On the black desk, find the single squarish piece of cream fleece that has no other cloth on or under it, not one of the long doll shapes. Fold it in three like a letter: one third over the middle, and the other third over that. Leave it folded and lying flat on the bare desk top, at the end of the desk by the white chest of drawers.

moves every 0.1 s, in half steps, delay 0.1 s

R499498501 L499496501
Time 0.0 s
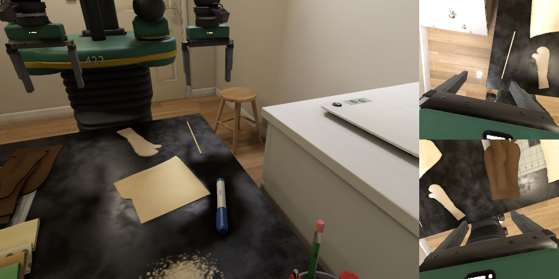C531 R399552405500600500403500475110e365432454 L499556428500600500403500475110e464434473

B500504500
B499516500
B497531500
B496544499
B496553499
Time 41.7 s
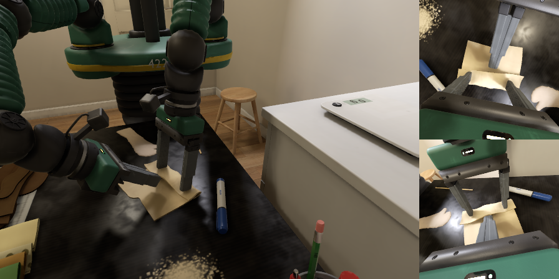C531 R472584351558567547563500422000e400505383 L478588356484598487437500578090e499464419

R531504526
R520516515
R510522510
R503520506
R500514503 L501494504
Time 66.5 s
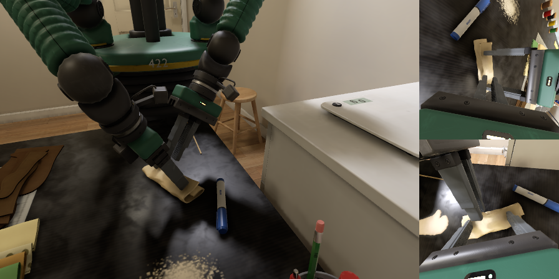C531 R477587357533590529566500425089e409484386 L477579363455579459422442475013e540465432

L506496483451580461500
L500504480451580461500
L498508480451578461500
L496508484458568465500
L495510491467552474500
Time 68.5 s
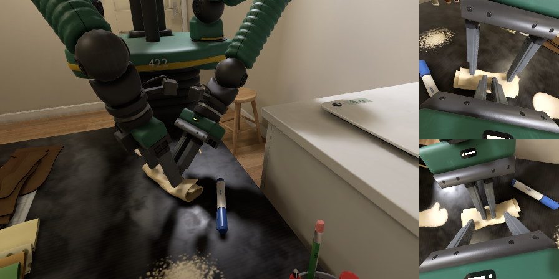C531 R474584354518597517569500427069e416476390 L477588356447571453434501575013e547481428

R489496491483500517500 L500500503493500507500
L500500503497500503500
hold
hold
hold
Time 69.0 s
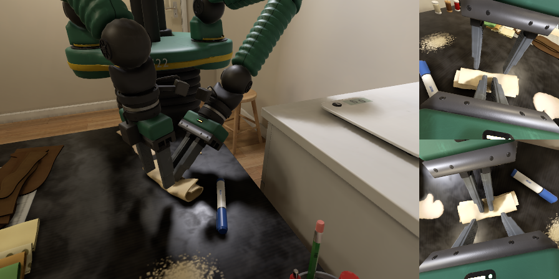C531 R472584351505600505569500428062e422471393 L477588356443565449434501575013e552487430

R501500501499500501460
R501500501499500504460
R501500501499500504460
R501502501499500501464
R499508501
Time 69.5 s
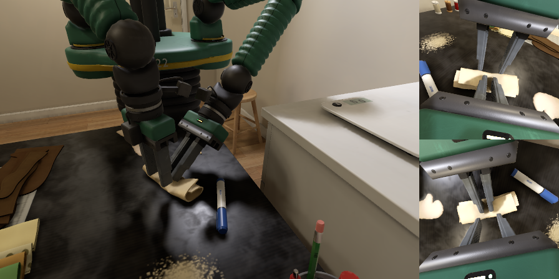C531 R472584351503600504569501428033e424471394 L477588356443565449434501575013e552487430

R499514501
R499520501
R499524501
R499520501
R500512500
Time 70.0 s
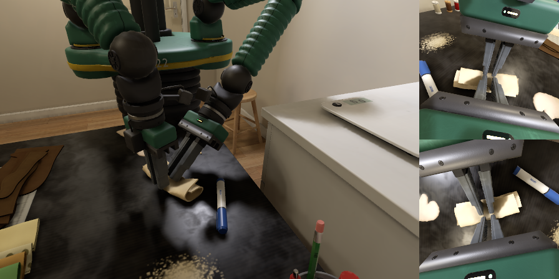C531 R472590351503600504569501428012e425475392 L477588356443565449434501575013e552487430

R500506500
hold
hold
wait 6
R500498500
hold
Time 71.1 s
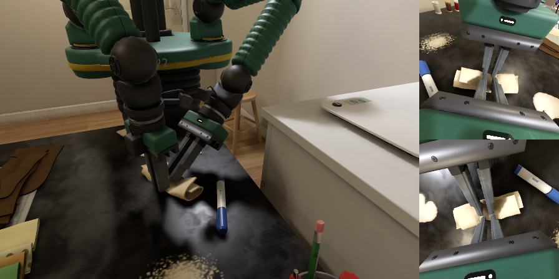C531 R472590351503600504569500428012e425475392 L477588356443565449434501575013e552487430

hold
R499500501
hold
R499498501
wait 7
R499502501500500500533
R499506501
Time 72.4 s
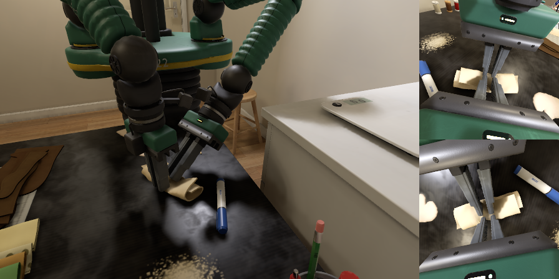C531 R472590351503600504569500428012e425474392 L477588356443565449434501575013e552487430

hold
hold
hold
hold
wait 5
R494506506500500500533
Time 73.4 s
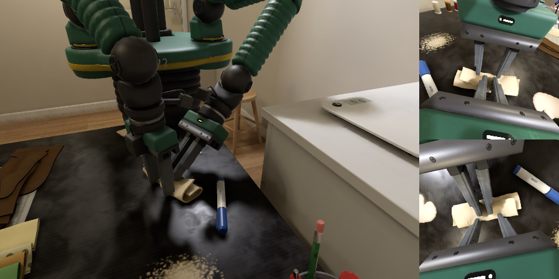C531 R473590351504600504569500428044e425475392 L477588356443565449434501575013e552487430

R494506508
hold
hold
R497506503500498500500
R497506506
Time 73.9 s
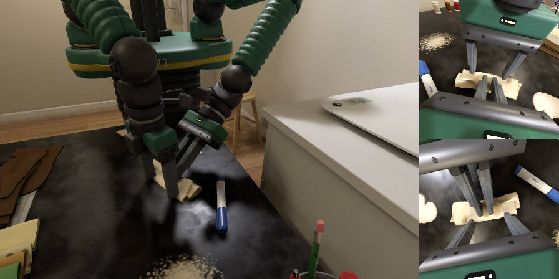C531 R473590351504600503569500428076e425475392 L477588356443565450434501575013e552487430

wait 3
R499506504
hold
hold
R497504506500500500533
hold
R499504504
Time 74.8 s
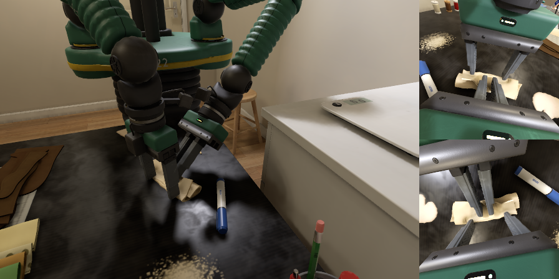C531 R473590352504600503570500428090e425474393 L477588356443565450434501575013e552487430

hold
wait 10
R499502504
hold
R501490504
R501478504501500499500
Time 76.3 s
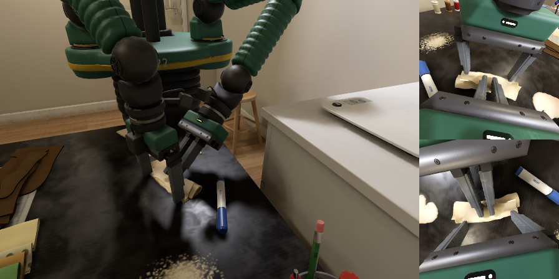C531 R473590352504600504570500428109e425474393 L477588356443565450434501575013e552487430

R504468507507500493500
R505468509513500488500
R506478506510500490500
hold
hold
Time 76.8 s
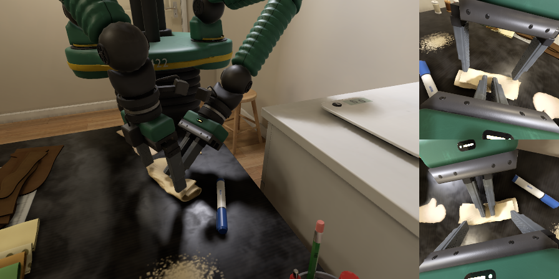C531 R474584353510599510570500428109e421473392 L477588356443565449434501575013e552487430

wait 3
R497500500
hold
hold
R499498501
hold
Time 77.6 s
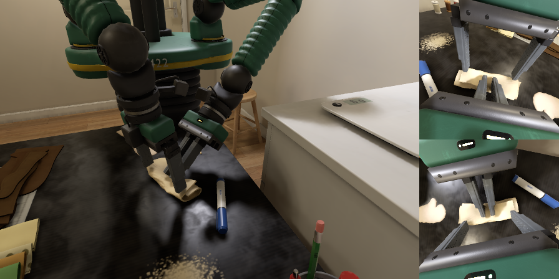C531 R474585353510599510570500428109e421473392 L477588356443565449434501575013e552487430

hold
R506496506501500496482 L500494503504494496500
R511496509504502493500 L504486501507490496500
R510496510506502492500 L508474506507492493500
R507494507507500493500 L514468514507496493500
R503490506 L519468523509500492500
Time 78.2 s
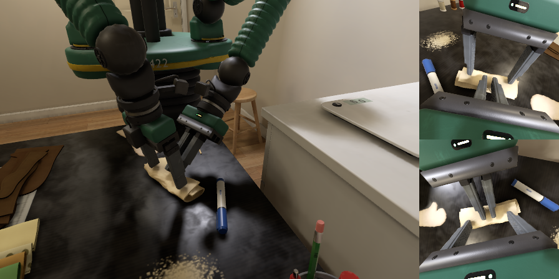C531 R476584355514598514569500428091e419474391 L479584357448569450430500572013e547476430

R501486504 L524474525509500492500
R500484503 L519482520506500492500
R499484501 L511488514504500493500
L504494507503500497500
hold
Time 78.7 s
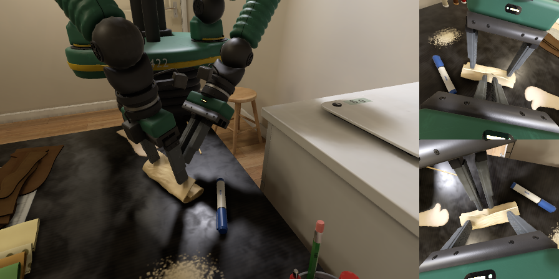C531 R476581355515598514569500428091e418473392 L483580361453575454430500572013e546470434

hold
L499498501
hold
L496504499499500501487
R500496503 L493516487496502504500
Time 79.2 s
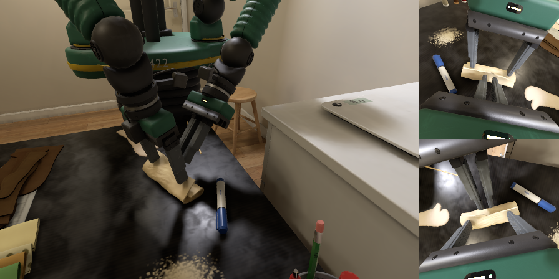C531 R476581355515598514569500428091e418473392 L483580361452574453430500572003e547470434

R500496503 L491522479494502506500
L489520480494500506500
R499498501 L488518487
R497500503 L490516493
R497506503 L494514497
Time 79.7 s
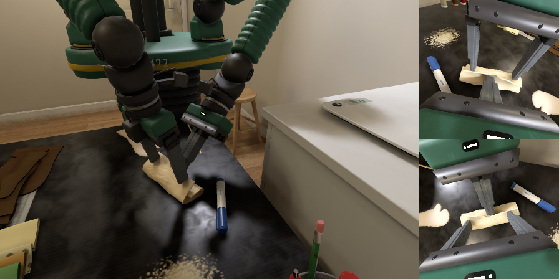C531 R477581355515598514569500428091e418473392 L481586357449571451431500572000e548478431

R497512500 L499514499
R499516499 L499510501
R497518497
R496516499
R494512497499500499500
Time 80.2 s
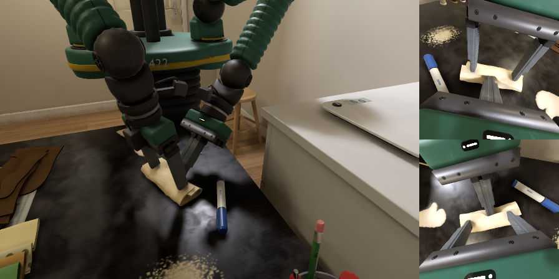C531 R476586355515598515569500428091e419476390 L480588356449571451431500572000e547480429

R492506494
R489500494
R489498491
R490498493
R492498494
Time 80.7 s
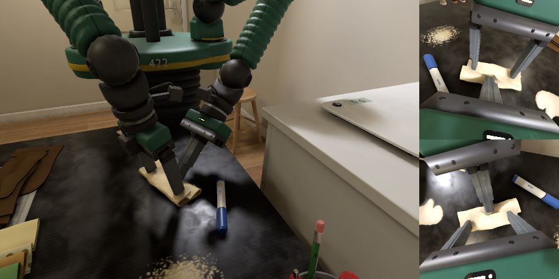C531 R474587353515598514569499428091e418477390 L480588356449571451431500572000e547480429

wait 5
R500496503
hold
hold
hold
L499488501499500501500
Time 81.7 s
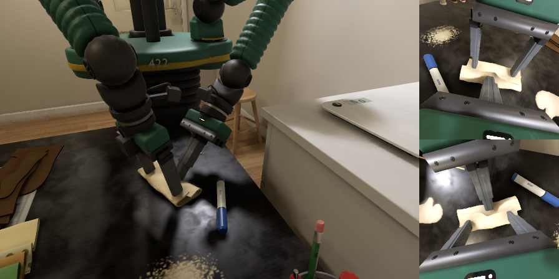C531 R474587352515598514569500428091e417477390 L480588356449571451431500572000e547480429

L497476500
L489466497
L479464490
L466472482
L462484478
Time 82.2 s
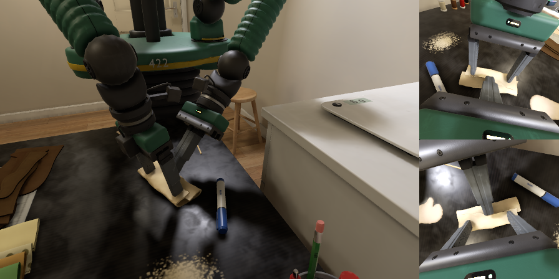C531 R474587352515598514569500428091e417477390 L477582354449570451431500572000e545476429

L471500481
L482512487
L492522494
L497526500
L500520500
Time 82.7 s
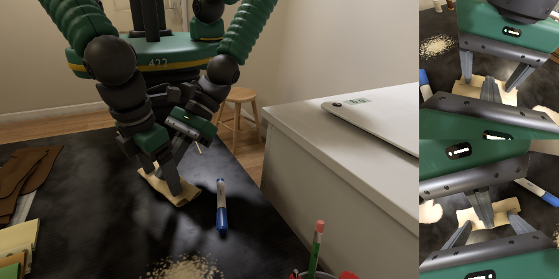C531 R473587352515598514569500428091e417477390 L472585351449571451431500572000e541478425

R497494500499500501500 L500514503
R489486491493500510500 L500506503
R482478484487500515500
R486480486488500511500 L500500503
hold
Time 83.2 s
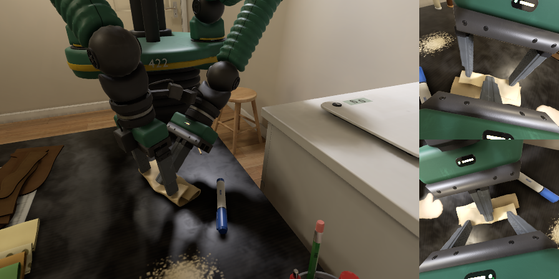C531 R471585350509599508569500428091e420474391 L472588351449570451431500572000e540480423

hold
hold
R499496501499500504460
R497496500496500507460
R499496499494500506460
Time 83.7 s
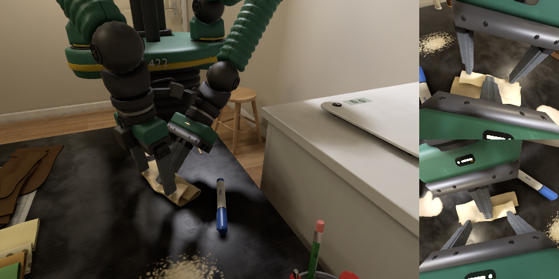C531 R471584349506600507569501428083e421473392 L472588351449570451431500572000e540480423

R499500501496498504461
R499506501
R499514501499500501500
R499522501
R499526501
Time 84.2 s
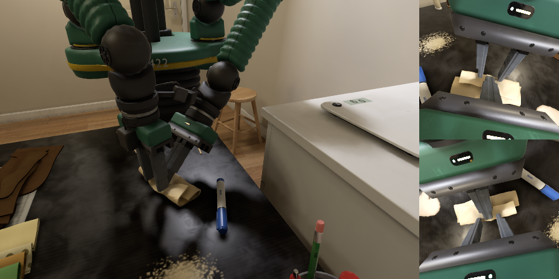C531 R471587349503600504570501428037e424474393 L472588351449570451431500572000e540480423

R499520501
R499512501
R499506501
hold
hold
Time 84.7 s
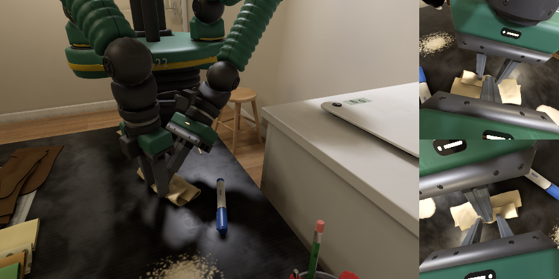C531 R471590349503600504570500428037e424475392 L472588351449570450431500572000e540480423

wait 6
R500498500
hold
hold
hold
R499498501
hold
hold
hold
hold
R499498501
hold
hold
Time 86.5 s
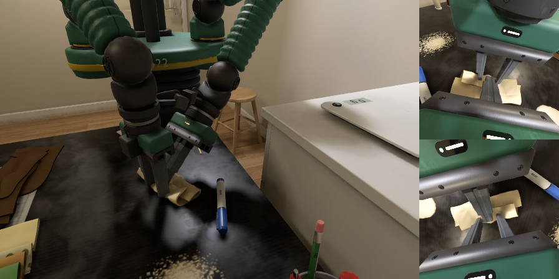C531 R471590349503600504570500428037e424475392 L472588351449570451431500572000e540480423

hold
R500502500500500500524
R500506500
hold
hold
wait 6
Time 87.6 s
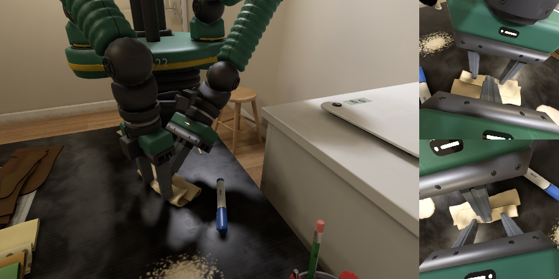C531 R471590349503600504570500428060e424476392 L472588351449570451431500572000e540480423

hold
R497504506500500500525
R496504507
hold
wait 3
R496504504499500499500 L500500500
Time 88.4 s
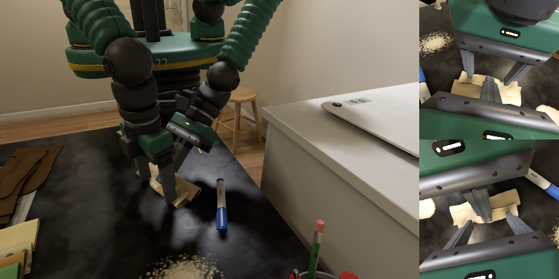C531 R471590349504600504569500428085e424475392 L472588351449570451431500572000e540480423

hold
R496504504500500500500
hold
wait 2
R499498501
hold
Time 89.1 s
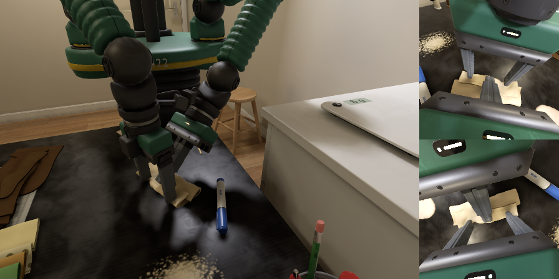C531 R471590349504600504569500428085e424475392 L472588351448570451431500572000e540480423

hold
hold
R499498501
hold
hold
hold
R499498501
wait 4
R497504503500500500525
R494508503
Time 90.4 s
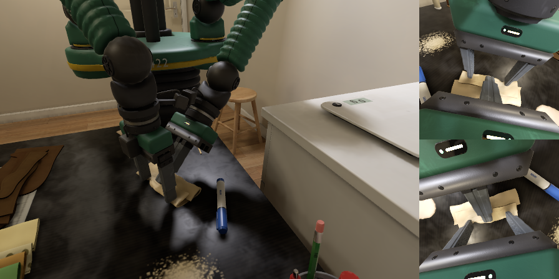C531 R471590349504600504569500428085e424475392 L472588351449570451431500572000e540480423

hold
hold
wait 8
R499506504
hold
hold
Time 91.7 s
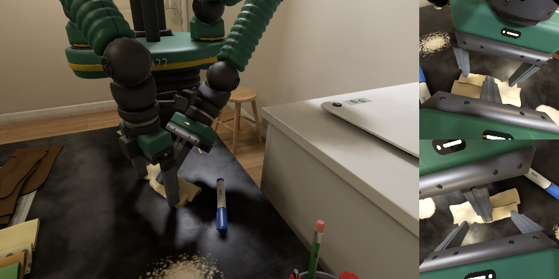C531 R471590349504600504569500428109e424475392 L472588351449570451431500572000e540480423

R499502504
R500492506503500497500 L503494500
R501482507506500494500 L506486503501498499500
R507478510509500489500 L513474510
R512478513512500486500 L518464519
R514476514512500486500 L526462527500500497500
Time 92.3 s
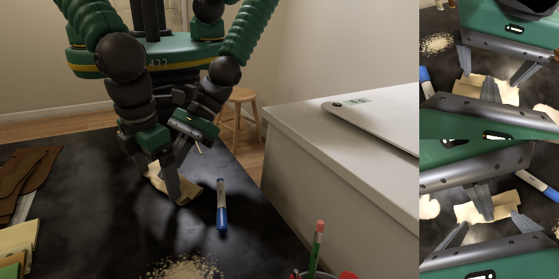C531 R472587351509599509569500428110e421475391 L474585352449571451430500571000e541478425

R512474513509500489500 L528470532501500496500
R508474509506500494500 L526480530504500496500
R501478504503500497500 L519490523506500494500
R501484504 L511496514
hold
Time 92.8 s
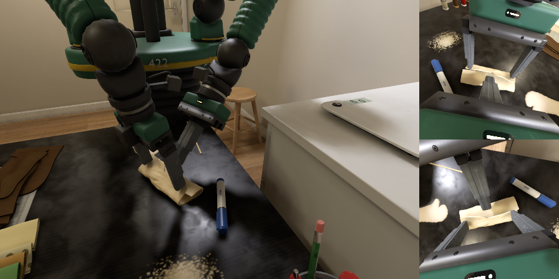C531 R474582353515598515569500428110e417473391 L481579359453574453430501571000e544469432

L499498501
hold
hold
R500498500 L508510506499502504500
R501498499 L517524509497502506500
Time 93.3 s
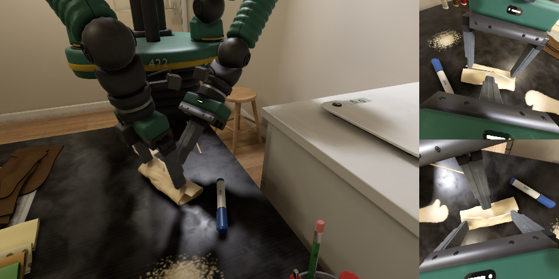C531 R474582353515598515569500428110e417474391 L481580359452574453430500572000e547472433

R504500502 L517532503494502506500
R506502506 L506532500496500504500
R505506509 L499526499
R508508511 L496518499
R510510513 L497508500
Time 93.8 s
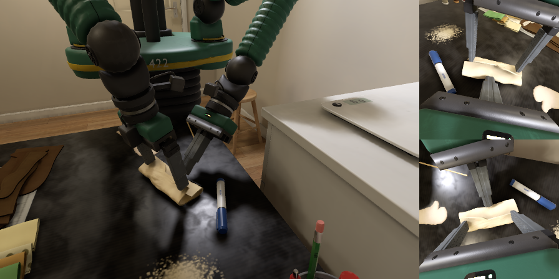C531 R476583354515598515569500428110e418474391 L484588359449571451431499572000e551480432

R511510514
R512508516
R512506516
R511502514
R508500511
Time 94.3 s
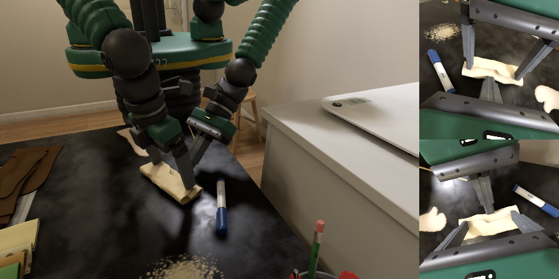C531 R479586357515598515569500428110e421475391 L484588359449571451431500572000e551480432

R505498509
R504498507
hold
R500498503
hold
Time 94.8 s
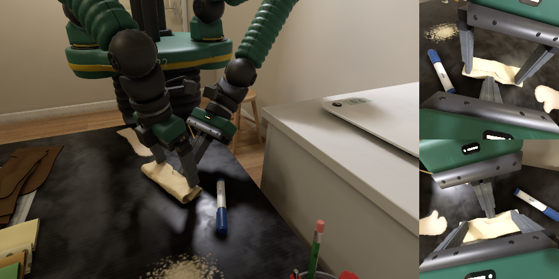C531 R480586359515598515569500428110e421475391 L484588359449571451431500572000e551480432

hold
R499496501504500496500 L496488501
R499496501510500490500 L493476501497500500500
R497494500513500485500 L486466497
R496494501514500483500 L478464491
R497494500513500485500 L466474482
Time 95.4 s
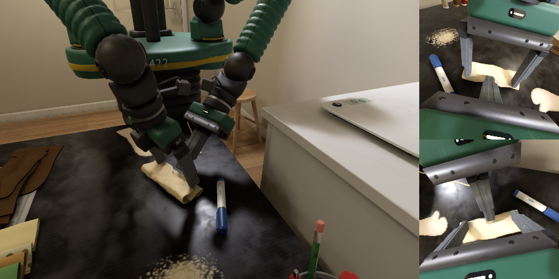C531 R480586358524594523569500428110e416479389 L481583358449571451431500572000e548476432

R499496501512500486500 L461488477
L471506478
R499496501501500499500 L483518488
R497490500494500506500 L496520498
R493486496490500513500 L500518503
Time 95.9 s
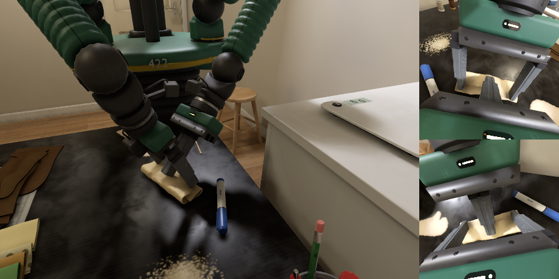C531 R480585358528592526569500428110e413481387 L475585354449571451431500572000e543477427

R482486487486500517500 L500510503
R472488477481500518500
R472500477484500515500
R478512483490500510500
R487518490 L500494503501500499500
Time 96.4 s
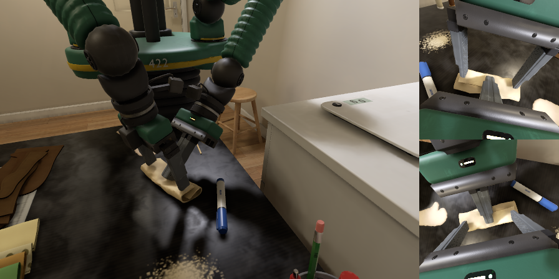C531 R475584354516598515569500428110e417475390 L475587354449570451431500572000e542478426

R496516496499500501500 L503488503504500496500
R499510501 L511478509509500492500
L524474519514500486500
L536486526519500479500
L540504531520500478500
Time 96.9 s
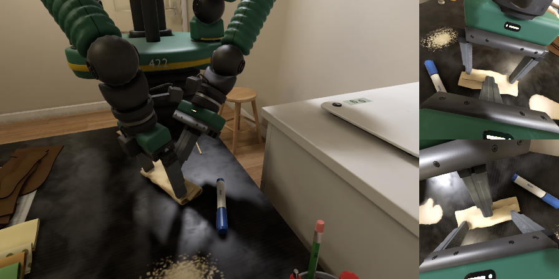C531 R474587353515598514569500428110e418477390 L479583356455578456430500572000e541473428

L531520523519500479500
L515526513516500485500
L504522504510500490500
R503498503 L499516501
R507496507 L500508500
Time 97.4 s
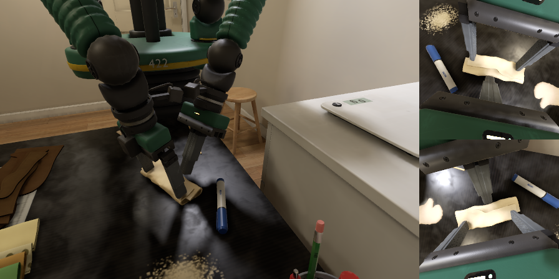C531 R474587353515598514569500428110e418477390 L485589360466588468431500572000e535469426

R510496513
R511498514
R512498516
R514496514
R512496513
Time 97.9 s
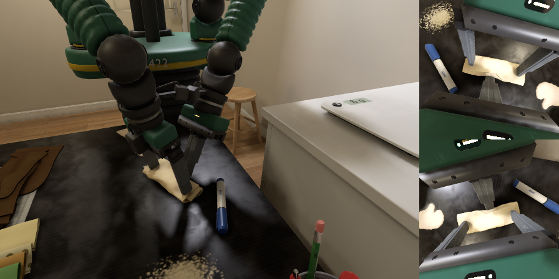C531 R477587356515598514569500428110e420476391 L485589360466588467431500572000e535470426

hold
R501496504
hold
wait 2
R499500501 L499496501500500500540
R499502501 L499496501500500500540
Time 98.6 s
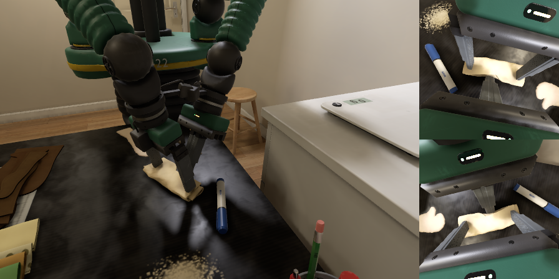C531 R479587357515598514569500428110e421476391 L485589360466588467431500572000e535470426

R500500503500504500500 L499498501500500500539
R503498506500510500500
R505496509501514499500
R505496509503514497500 L500494503499500501500
R503496506506510494500 L501484510493500507500
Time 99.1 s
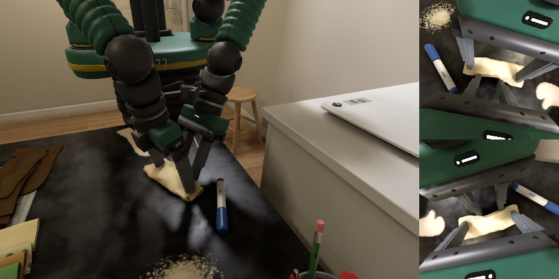C531 R479588358516598514564500423110e421475391 L485589360466588467431500572042e536470426

R500496503504504493500 L503474514486500514500
L497460511478500521500
R500496503501500499500 L487452501475500526500
L476464487477500525500
L471486478480500522500
